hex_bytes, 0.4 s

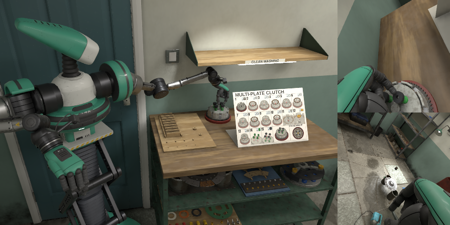R -252 523 566, 10 99 -9, 80 -13 -59, 5, tips 15 32 125, 16 61 126, 7 43 74, -10 40 66, -21 39 59. L 334 676 1510, -7 99 -8, -85 -10 -51, 21, tips 15 -22 124, 15 -72 125, 6 -45 65, -10 -42 58, -22 -40 53. Base. Camera 801, 0 44 90, 100 0 0

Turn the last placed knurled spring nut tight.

800800800800800800F2780080080080080080080080080080080080080080080080790B7E66F98C30DFBCC80080080080080080080080184F80282382C7FB80281F800800800
